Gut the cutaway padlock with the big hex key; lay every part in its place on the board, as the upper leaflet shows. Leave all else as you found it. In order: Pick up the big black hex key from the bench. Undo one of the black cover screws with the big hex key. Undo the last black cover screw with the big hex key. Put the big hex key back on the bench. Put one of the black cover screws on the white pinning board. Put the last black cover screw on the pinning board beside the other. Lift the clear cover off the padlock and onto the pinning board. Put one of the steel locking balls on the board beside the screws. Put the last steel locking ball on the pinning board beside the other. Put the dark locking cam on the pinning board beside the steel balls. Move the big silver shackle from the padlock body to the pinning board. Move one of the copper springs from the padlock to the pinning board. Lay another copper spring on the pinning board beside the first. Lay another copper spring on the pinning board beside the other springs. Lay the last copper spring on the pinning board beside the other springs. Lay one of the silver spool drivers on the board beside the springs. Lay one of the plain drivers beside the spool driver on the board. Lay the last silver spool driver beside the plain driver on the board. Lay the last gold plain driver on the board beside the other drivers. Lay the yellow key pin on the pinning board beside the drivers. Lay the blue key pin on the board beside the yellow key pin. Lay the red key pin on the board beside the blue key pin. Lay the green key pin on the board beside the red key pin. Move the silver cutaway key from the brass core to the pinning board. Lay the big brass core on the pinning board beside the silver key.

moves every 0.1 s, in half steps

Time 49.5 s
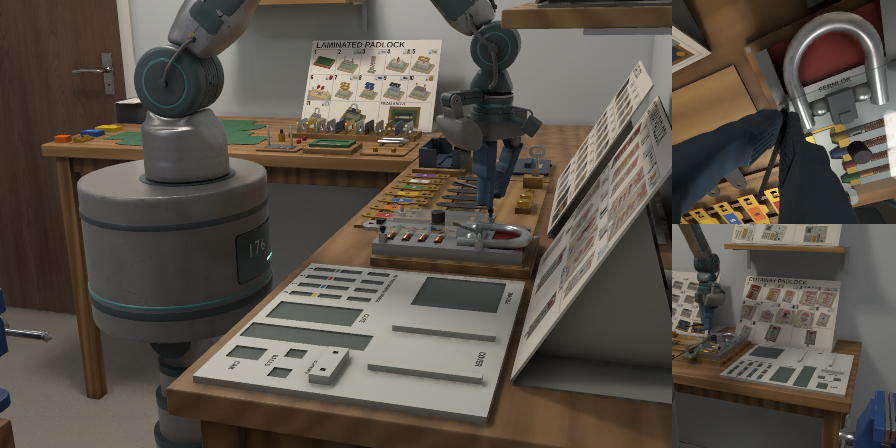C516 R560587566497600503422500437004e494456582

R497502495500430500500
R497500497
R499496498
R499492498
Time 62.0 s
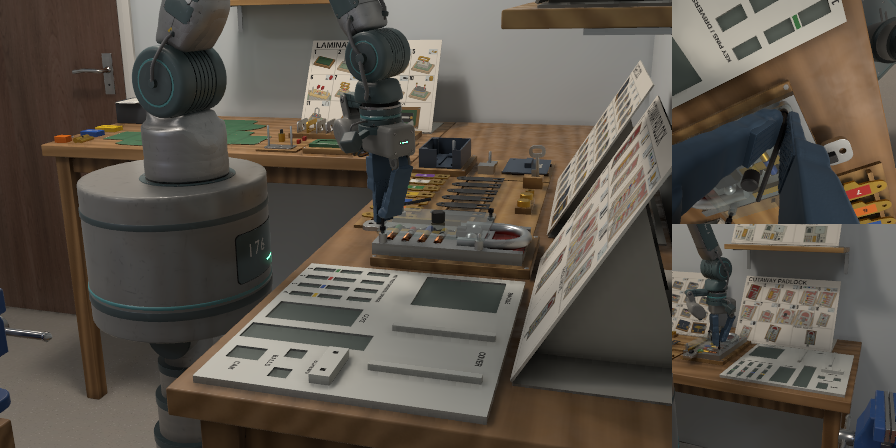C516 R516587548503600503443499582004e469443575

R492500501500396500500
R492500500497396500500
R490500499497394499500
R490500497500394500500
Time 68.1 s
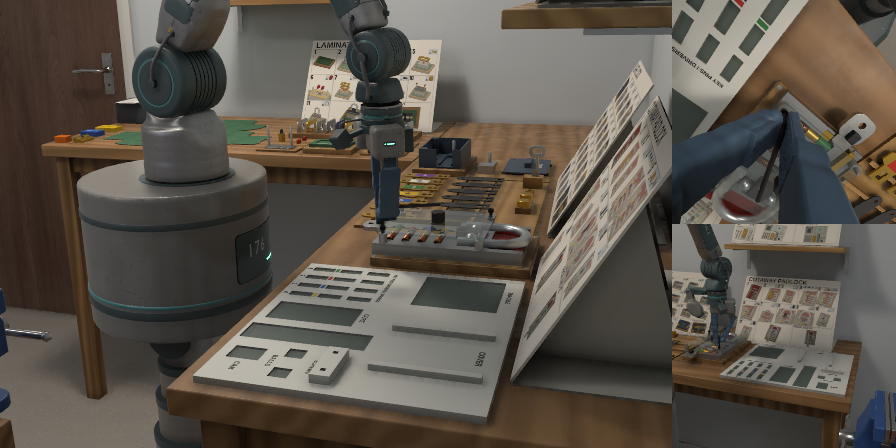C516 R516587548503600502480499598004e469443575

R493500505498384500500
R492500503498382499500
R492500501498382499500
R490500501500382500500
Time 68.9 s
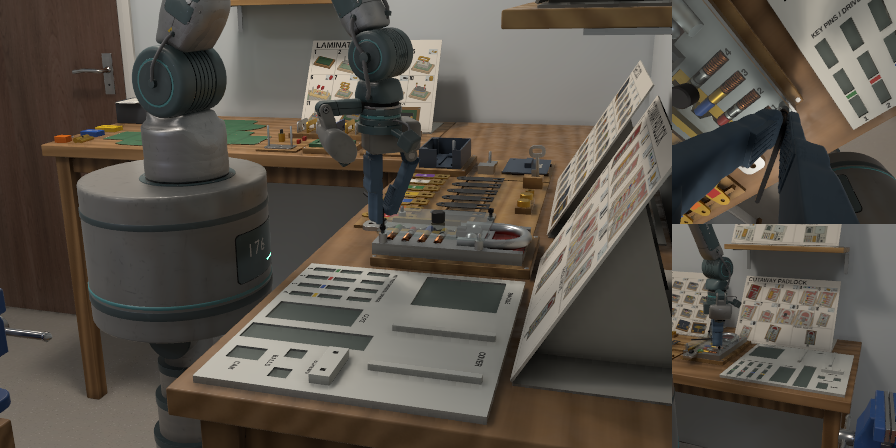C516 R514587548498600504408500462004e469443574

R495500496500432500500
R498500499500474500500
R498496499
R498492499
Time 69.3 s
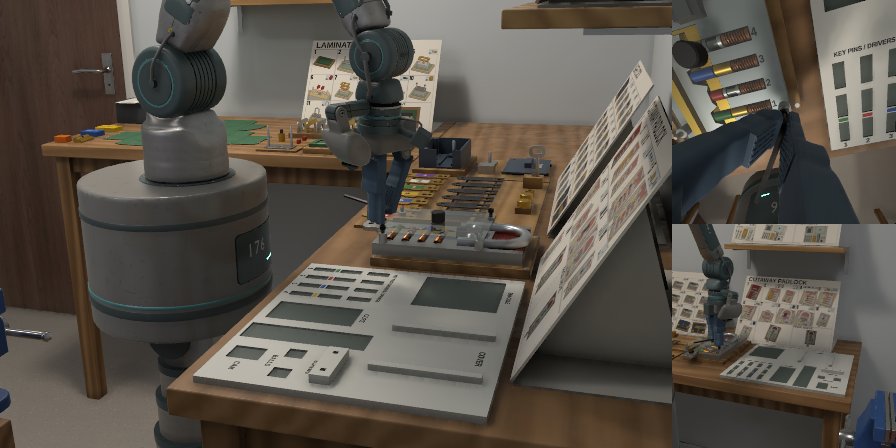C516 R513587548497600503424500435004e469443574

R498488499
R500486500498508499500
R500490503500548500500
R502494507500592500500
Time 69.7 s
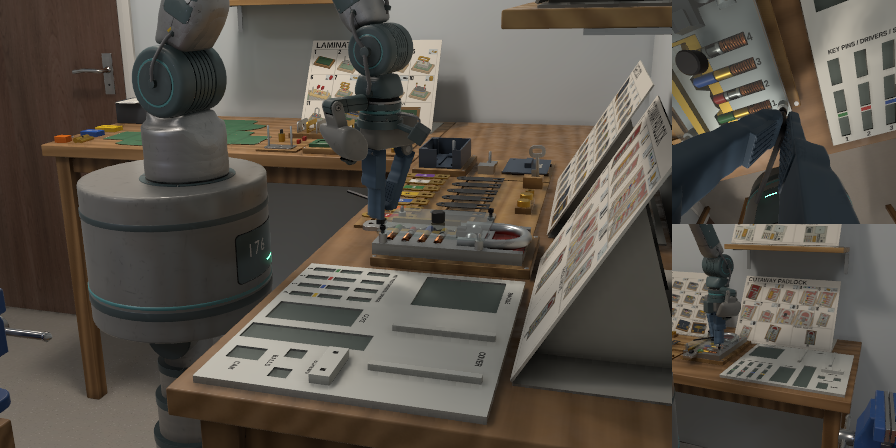C516 R513585548498600503415500448004e468442575

R504498505500612500500
R504498506500616500500
R505498505502616500500
R506498503502616500500
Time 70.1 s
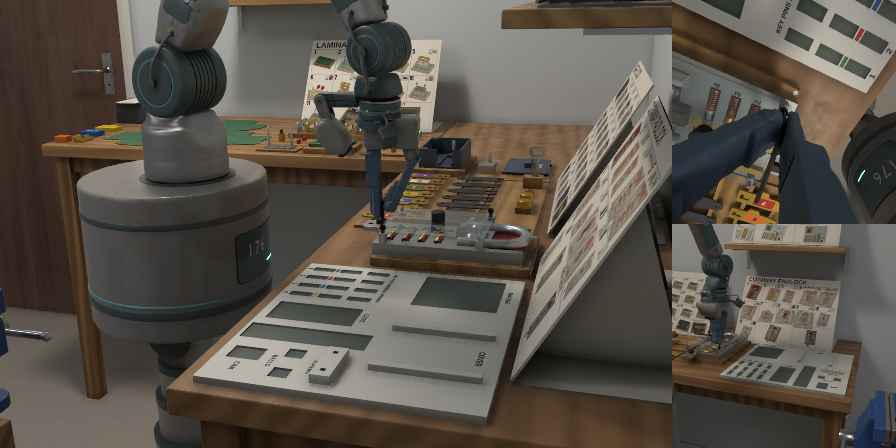C516 R515585548501600504405499532004e467442575

R504498499500616500500
R503498498500614500500
R504496499500614500500
R504496498502616501500
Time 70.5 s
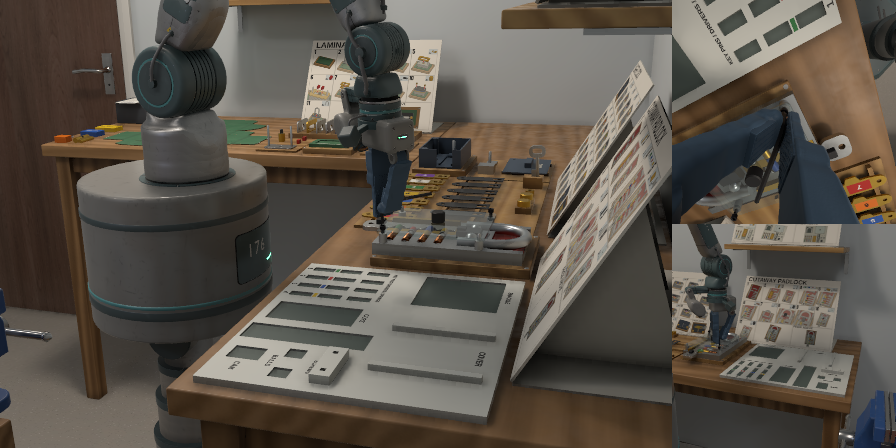C516 R516585548503600502463499593004e467442576

R502498494502616501500
R501498494500616500500
R498498494500616500500
R496498495500616500500
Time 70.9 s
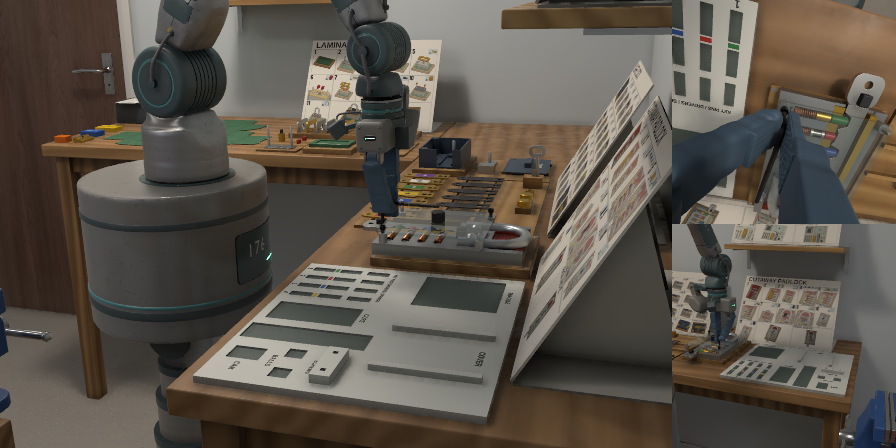C516 R517585547503600499549499587004e467442576

R494498494500616500500
R496498495498616501500
R494498498500616500500
R492498499500616500500
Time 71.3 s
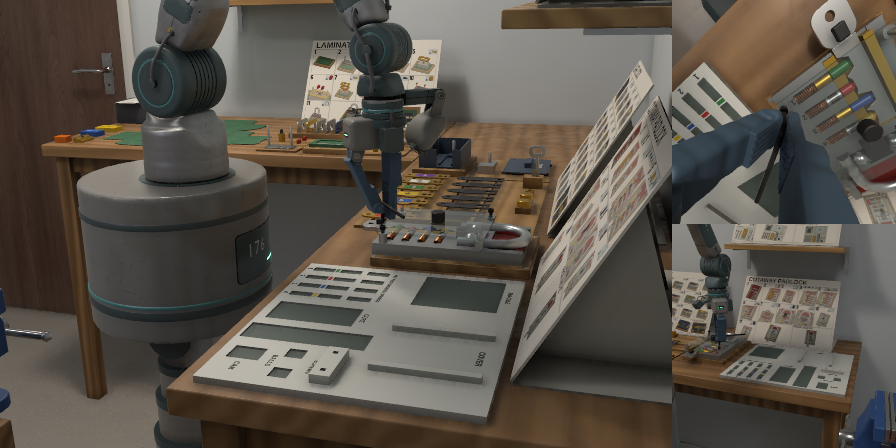C516 R516585545501600497598499518004e468442576

R490496498500616500500
R492498500500616500500
R492498502500616500500
R493498504498616501500
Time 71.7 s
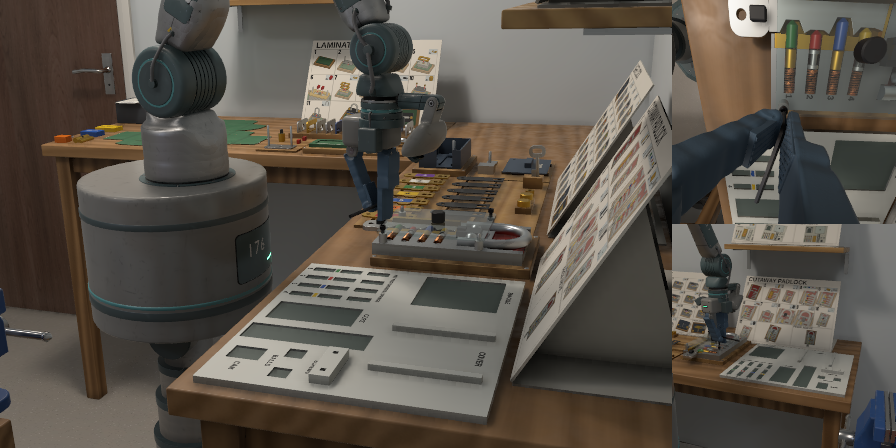C516 R514585545498600497577500436004e468442576

R492498506498616501500
R492498507500608500500
R496500505500568500500
R498504501
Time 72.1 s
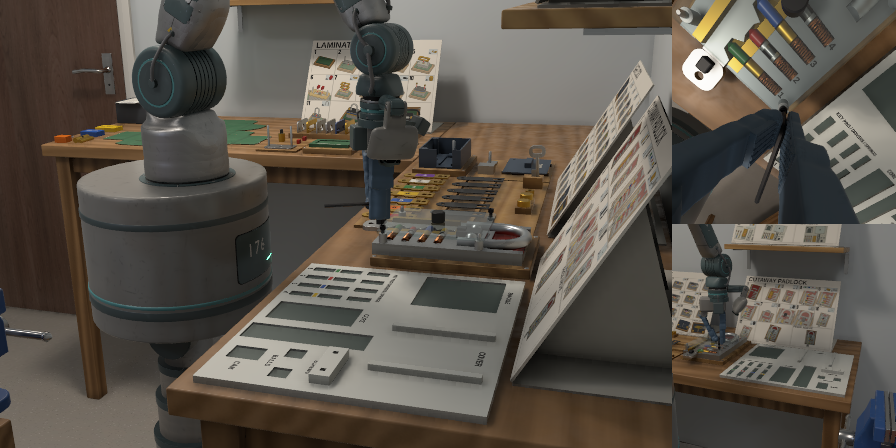C516 R513585546496600499514500401004e468442575

R500510502
R500510502500500500500
R498506500
hold
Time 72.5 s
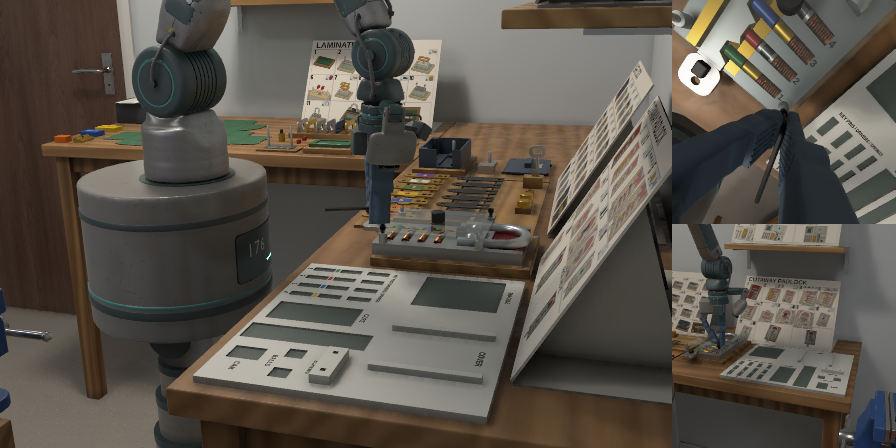C516 R513587546496600499513500401004e470443575

hold
R500502498500452500500
R503502496500402500500
R503500497500384500500
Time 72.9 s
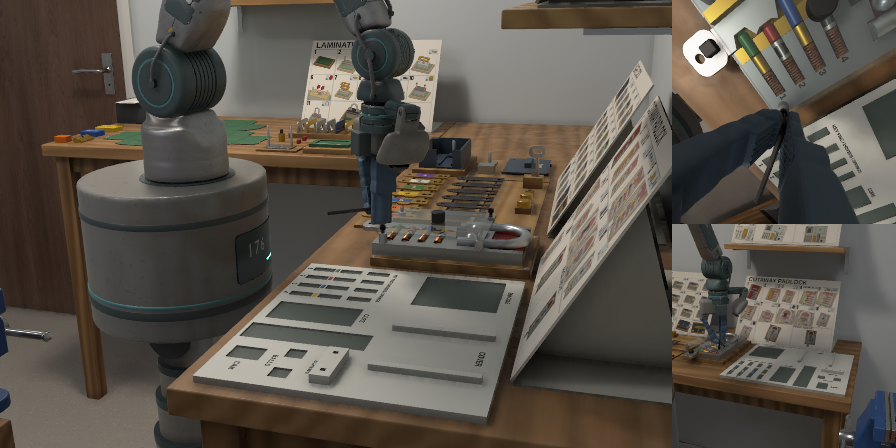C516 R514587546497600498546500411004e470443575

R504500497500384500500
R506500500498382499500
R506500501499382498500
R505502502500382500500
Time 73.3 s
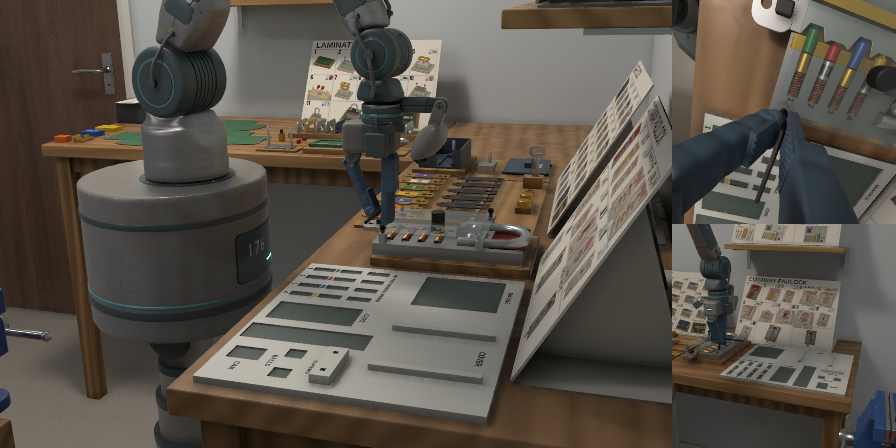C516 R515587545500600496598500479004e469443575

R505502503500382500500
R504500504500382500500
R503500505500382500500
R501500507498382499500
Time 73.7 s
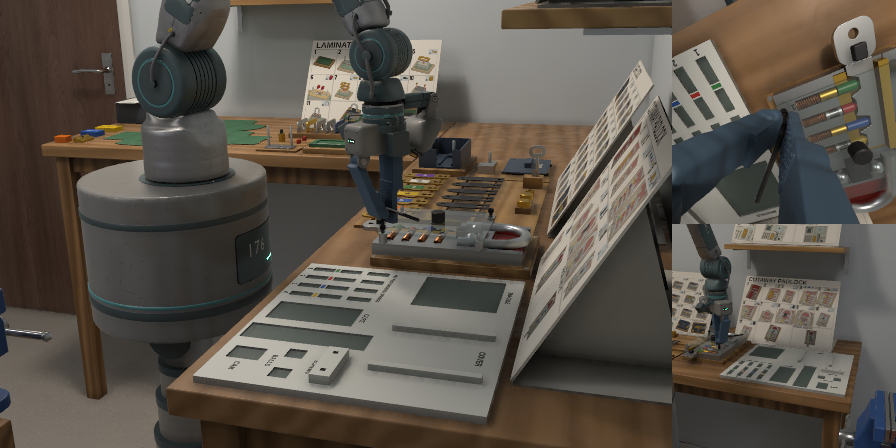C516 R516587546502600498578500562004e469443575

R499500507500382497500
R498500507500382500500
R496502506500382500500
R496502507500382500500
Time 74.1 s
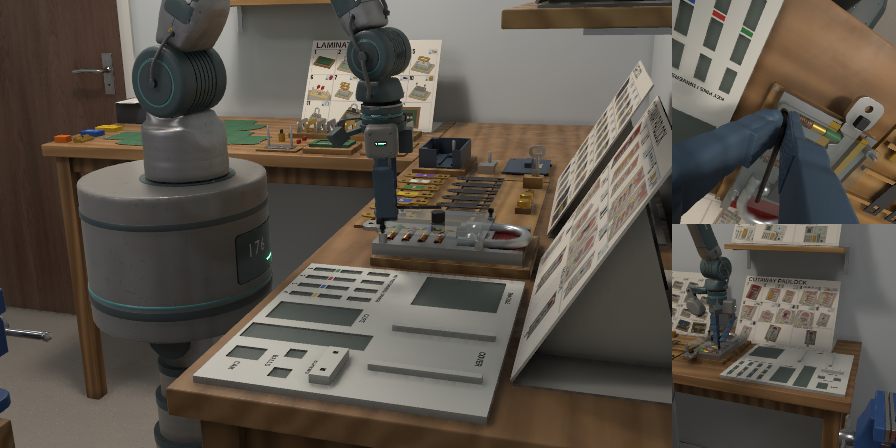C516 R517587548504600501501499600004e469443575

R494502506500384500500
R493502505498382500500
R492502503498382499500
R492502501500382500500
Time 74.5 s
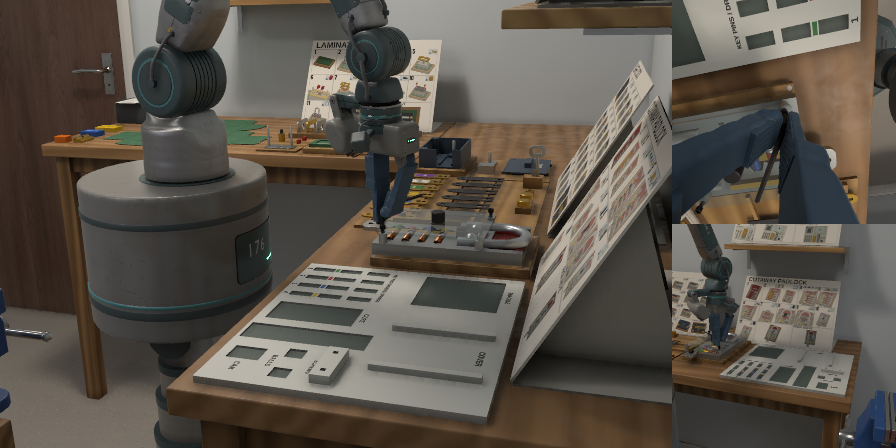C516 R516587549502600503424499565004e469443575

R492502499500382500500
R490502498499382498500
R491502496499382498500
R492502494498382500500
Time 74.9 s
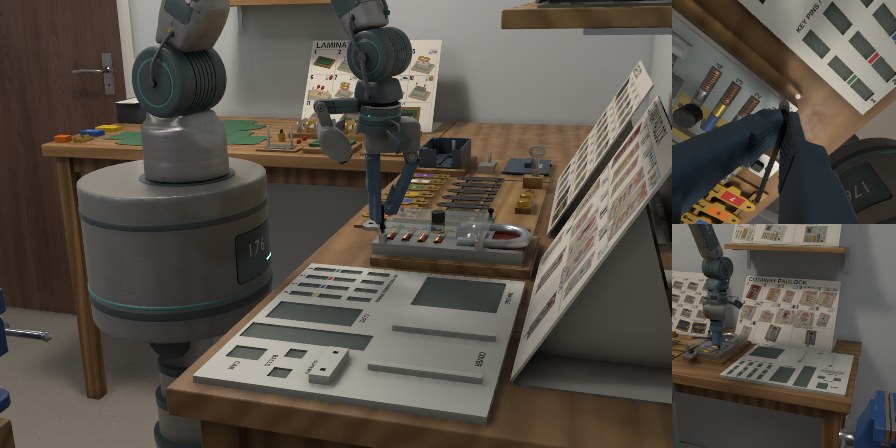C516 R514587549499600505402500483004e469443574

R493502495498390500500
R495502496498432499500
R498500499500476500500
R498498499
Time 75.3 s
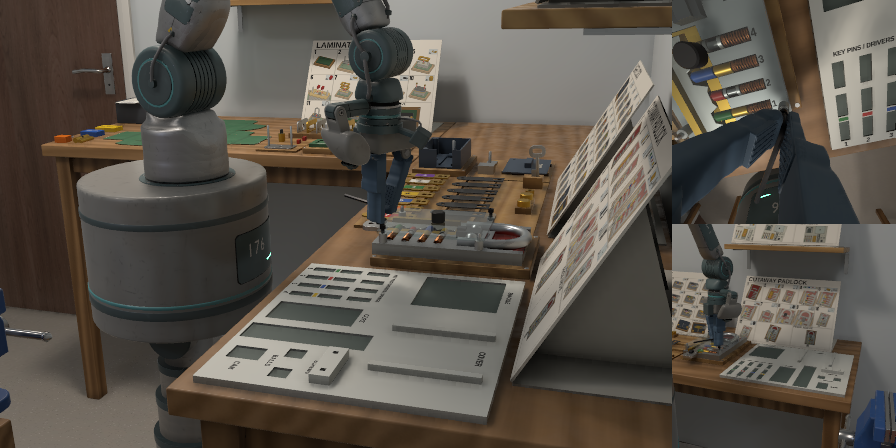C516 R513587548497600503423500436004e469443574

R498492499
R498488499
R500486500498506499500
R500490503500548500500
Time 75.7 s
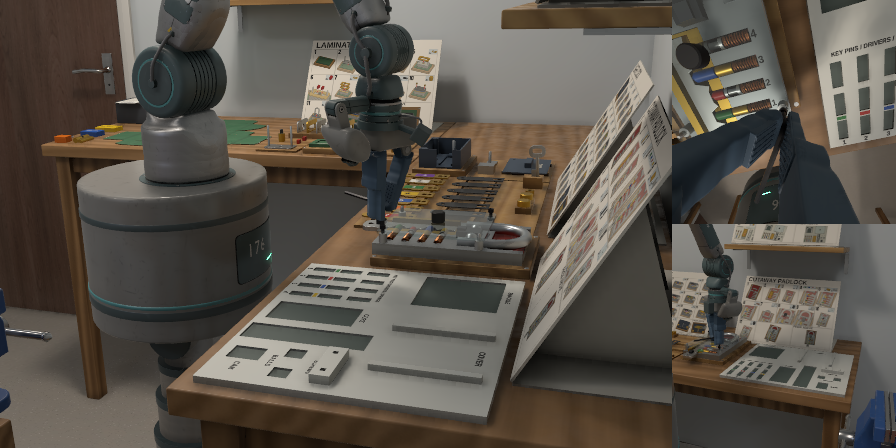C516 R513585548497600503422500437004e468442575

R502494507500592500500
R504498505500612500500
R505498504500616500500
R506498503502616500500
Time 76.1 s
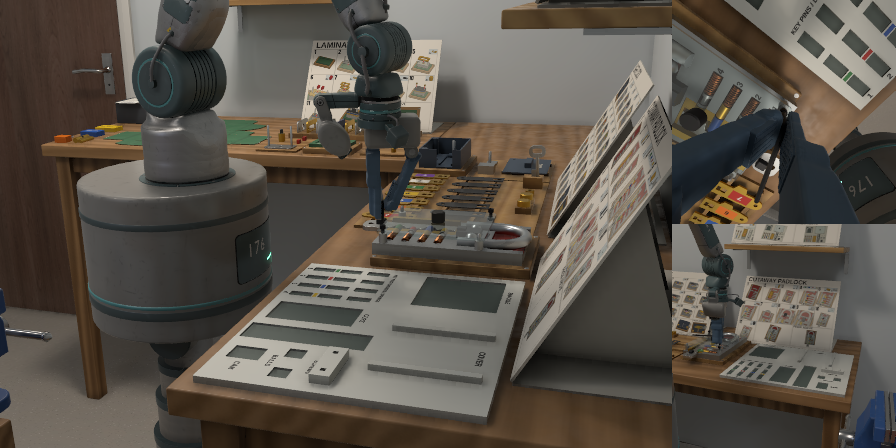C516 R514585548500600504401499510004e467442575

R504498504502614500500
R504498501500614500500
R504498500500616500500
R506498497500616500500
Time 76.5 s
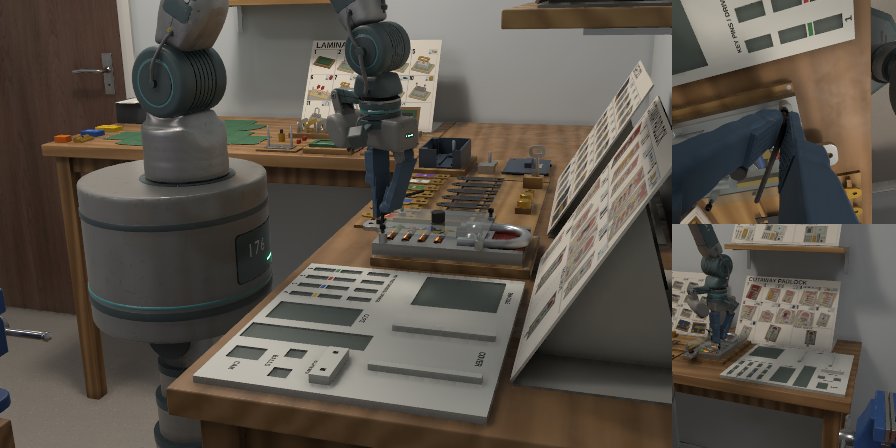C516 R516585548503600503444499583004e467442576

R503498495500616500500
R502496494500616500500
R501496496500616500500
R498498496500616500500
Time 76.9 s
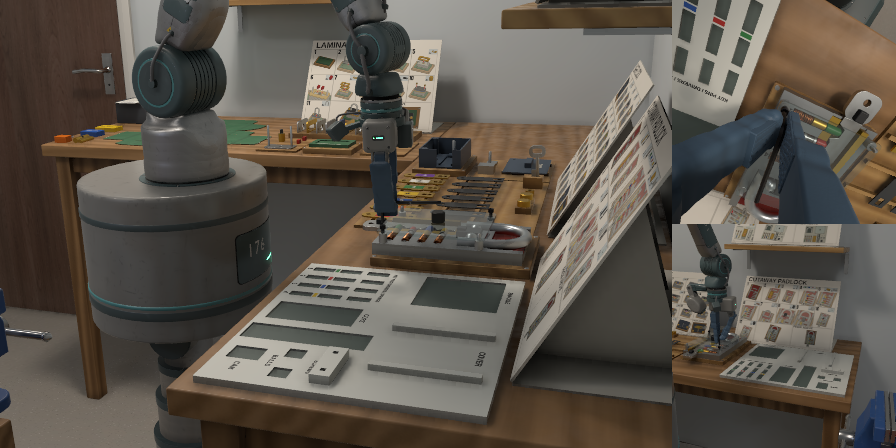C516 R517585547504600500529499596004e467442576

R496498495500616500500
R494498494500616500500
R495498494500616500500
R494498495500616500500
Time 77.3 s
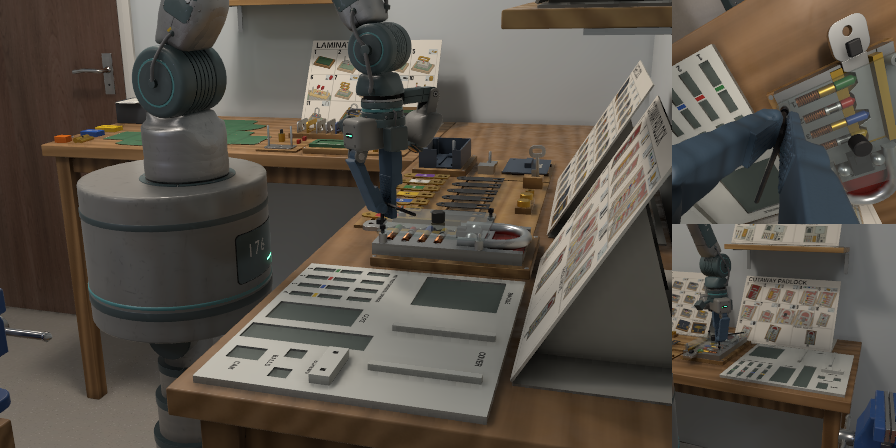C516 R516585545502600497592500539004e468442576

R492498499500616500500
R492498500500616500500
R492498502500616500500
R492498502500616500500
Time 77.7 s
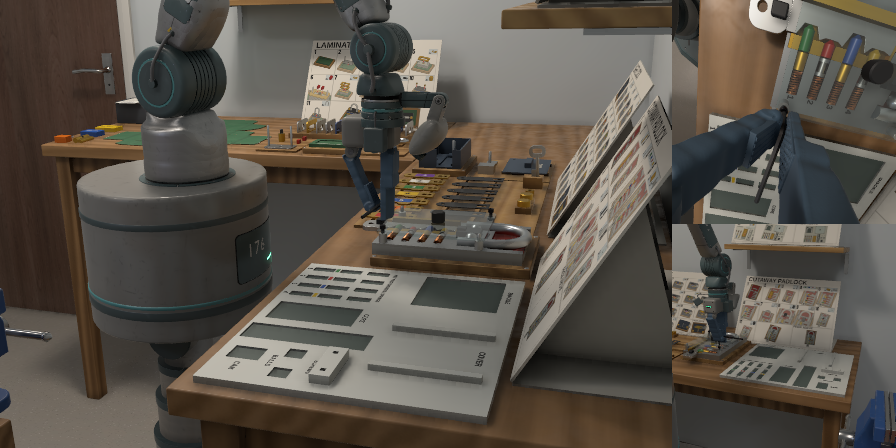C516 R515585545499600497589500454004e468442576

R493498504498616501500
R493498504498616501500
R494498505500608500500
R496500505500568500500
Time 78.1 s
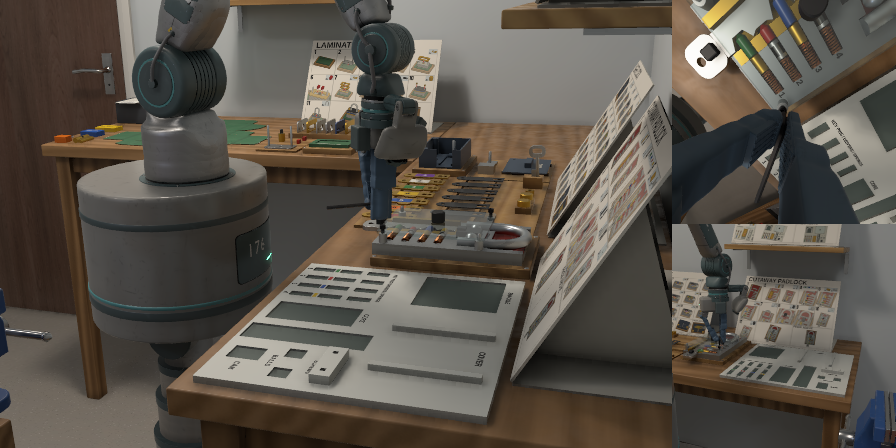C516 R513585546496600499523500403004e468442575

R497504503
R500508502500502500500
R500510502
R498508500
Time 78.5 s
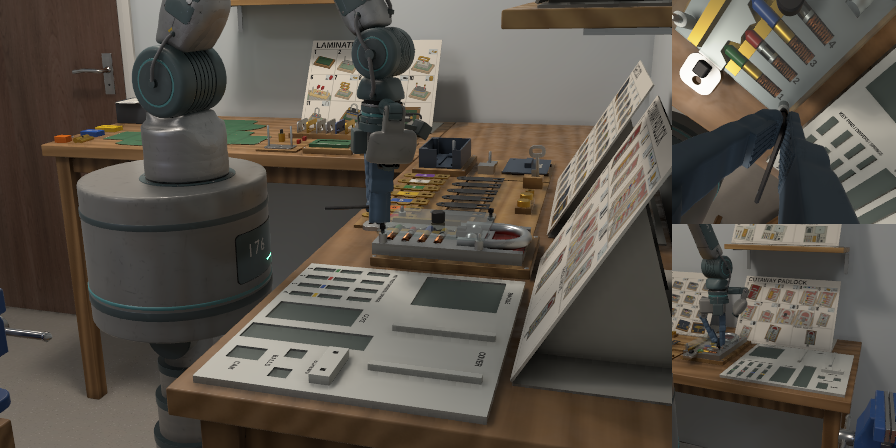C516 R513587546496600499513500401004e470443575

hold
hold
R500502498500452500500
R503502494500402500500
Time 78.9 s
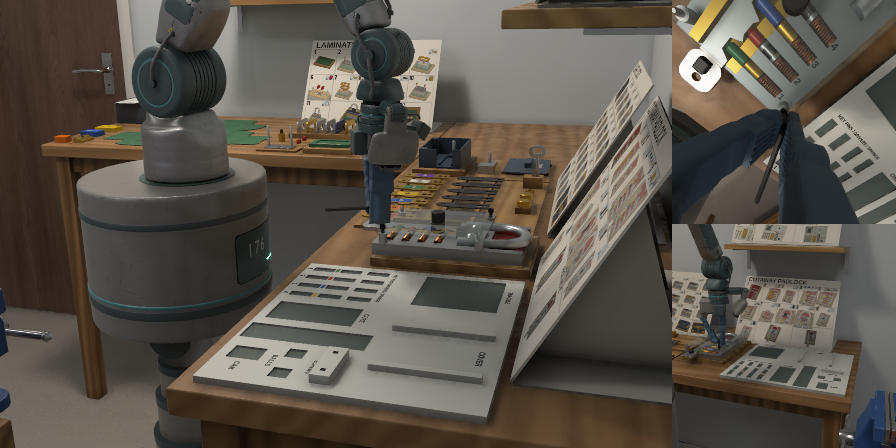C516 R513587546496600499526500404004e470443575

R504502495498384499500
R504502497498384499500
R504502498500382500500
R504502499500382500500
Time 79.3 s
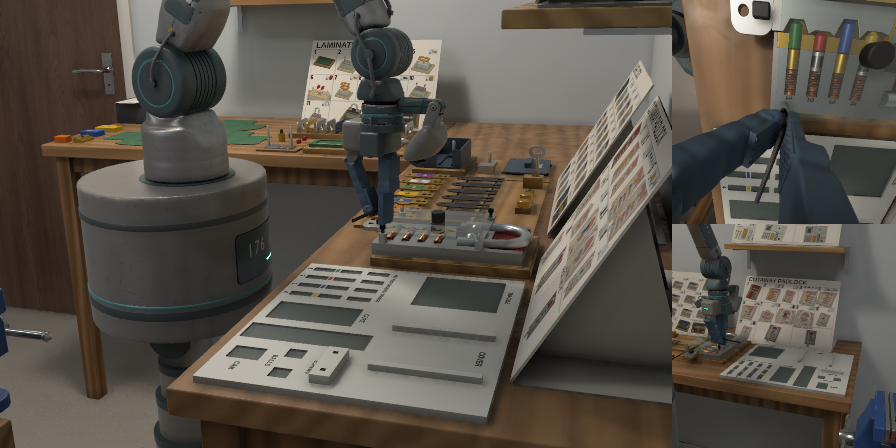C516 R515587545499600497591500458004e469443575

R505502502499382498500
R505502503500382498500
R504502504498382500500
R503502505498382500500
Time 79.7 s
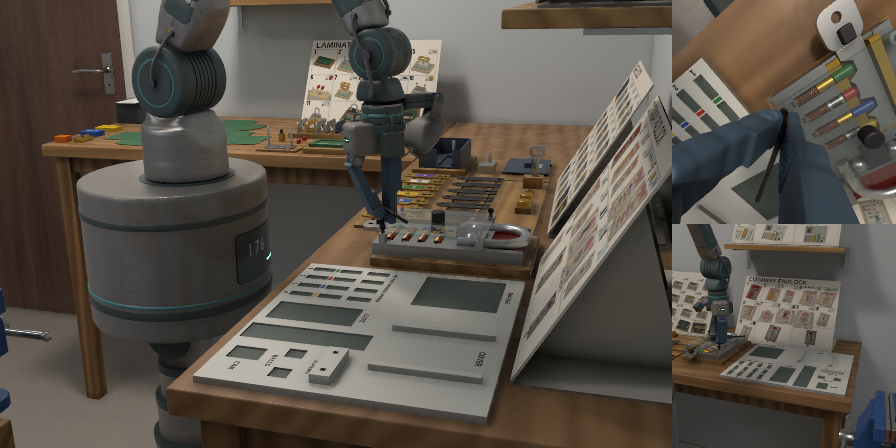C516 R516587546502600497590499544004e469443575

R501502507500382500500
R499502507500382500500
R498502507499382498500
R495502507499384498500
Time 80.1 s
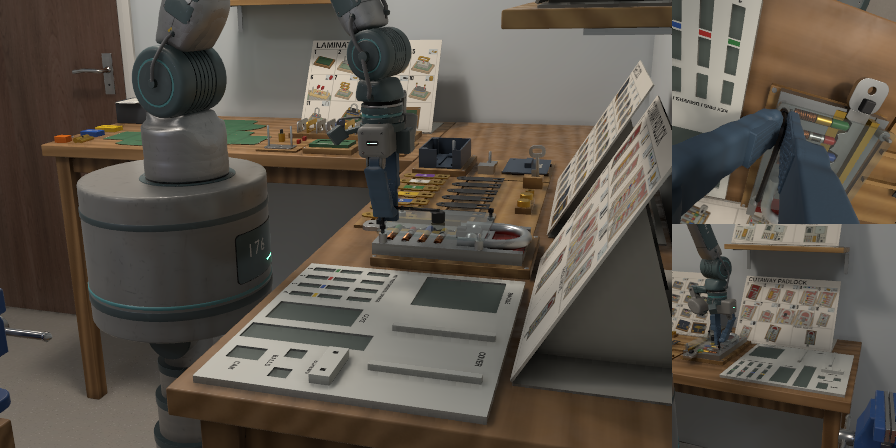C516 R517587547504600500523499597004e469443575

R493502506500382500500
R492502506498382500500
R491502504498382500500
R490502502500382500500
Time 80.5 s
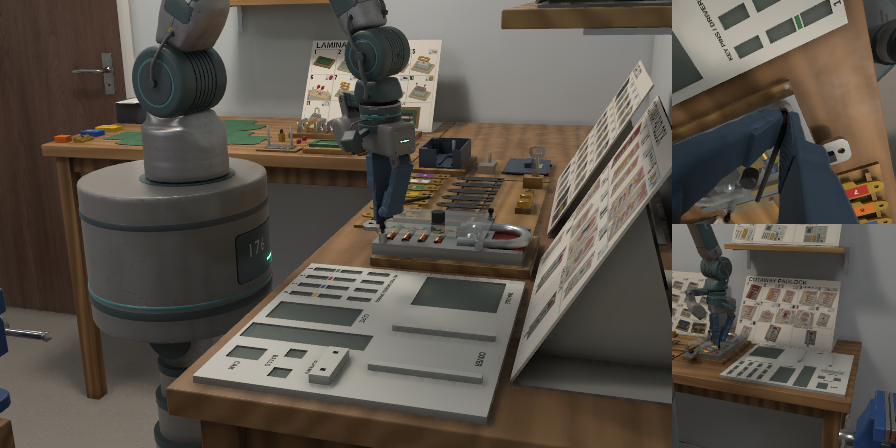C516 R516586548503600503440500580004e468443575

R490502500499382502500
R490502498497382500500
R489502497497382499500
R491502496500382500500
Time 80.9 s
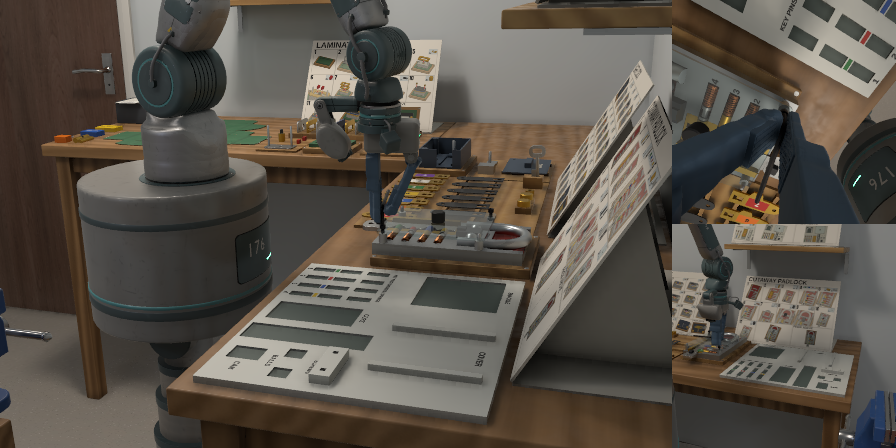C516 R514586549500600504400500505004e469443574

R492502494500382500500
R493502495498390500500
R495502496498432499500
R497500498500476500500
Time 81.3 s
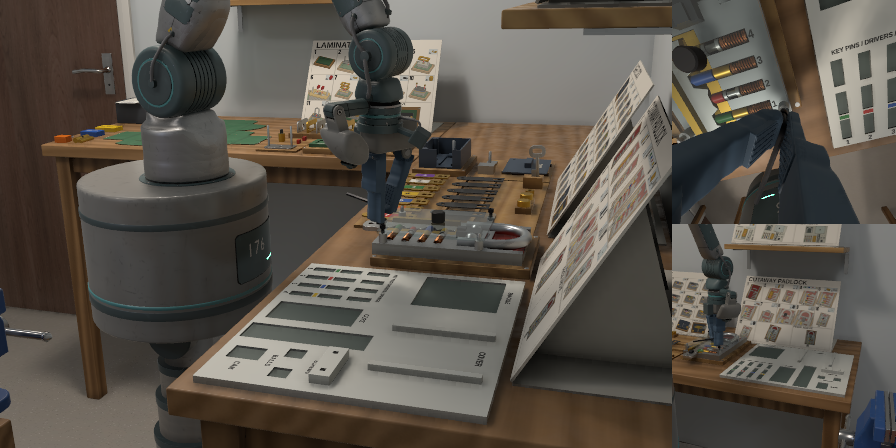C516 R513586548497600503422500437004e469443574

R498498499
R498494499
R498488499
R498486499498506499500
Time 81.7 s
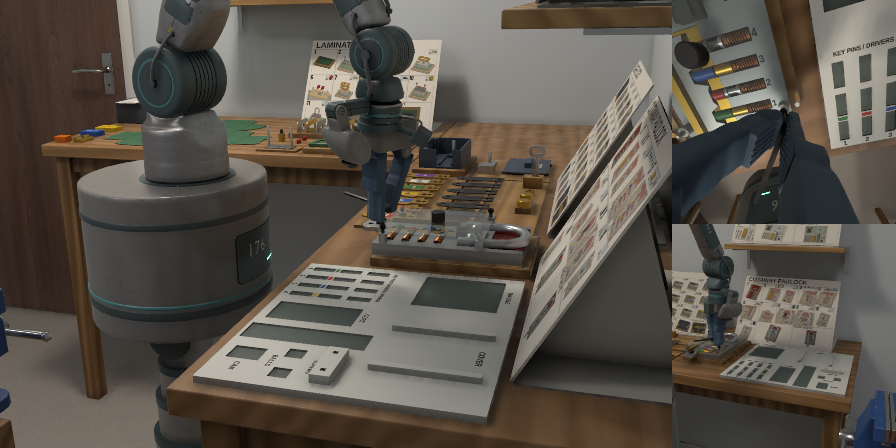C516 R513586548497600504423500436004e469443575

R500490503498548499500
R502494507500592500500
R504496505500612500500
R505498504502616501500
